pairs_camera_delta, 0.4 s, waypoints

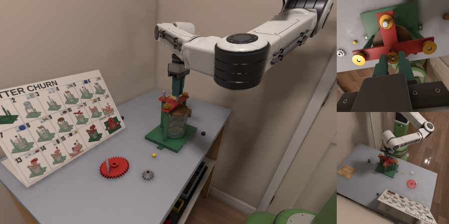R 39 -83 712, -6 89 46, 52 -37 77, 24. Base. Camera 472, 6 -88 -46

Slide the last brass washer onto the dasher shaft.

position x=+0 y=+3 z=+2 rotation rx=+0.1 ry=+0.2 rz=-0.1 grip=-24 | base forward=+0 left=-1 turn_left=+0.0
